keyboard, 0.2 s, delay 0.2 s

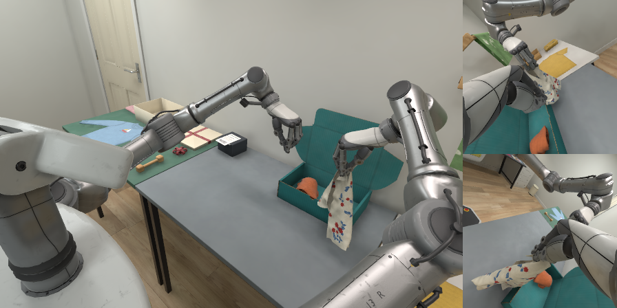R 330 426 632, -5 99 14, -92 -10 38, 0, tips 18 47 135, 27 54 136, 7 55 137, -12 47 130. L 186 427 768, 13 98 -12, -74 18 65, 0, tips 19 -52 132, 25 -59 137, 5 -49 132, -11 -56 131. Base. Camera 724, 0 51 86, 100 -1 0

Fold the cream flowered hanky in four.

L> thumb 1 -4 -2 index 0 3 -1 middle 0 2 0
